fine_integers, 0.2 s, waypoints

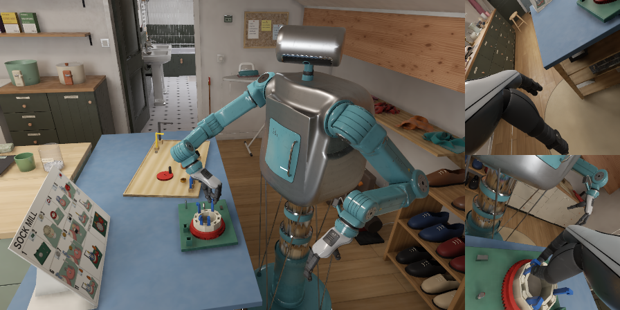R 387 -39 117, -3 1 -100, -61 79 2, 0, tips 16 36 124, 16 56 125, 7 45 63. L 192 365 90, -14 -3 -99, -99 -5 14, 96, tips 15 12 123, 21 -106 124, 4 -106 125. Base. Camera 725 846 794, -38 -81 -45, -91 42 1
38665,-3913,11735,10095,-29481,-274,0,1616,3617,12409,1606,5590,12545,666,4471,6309,19155,36518,8958,21839,-20804,-1217,9600,1513,1195,12310,2121,-10565,12424,410,-10619,12530,0,0,0

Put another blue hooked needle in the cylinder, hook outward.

38665,-3913,11135,10095,-29481,-268,0,1616,4817,12009,1820,4441,12033,663,4476,6304,19156,36518,8957,21839,-20804,-1217,9600,1512,1195,12310,2121,-10564,12425,410,-10618,12530,0,0,0
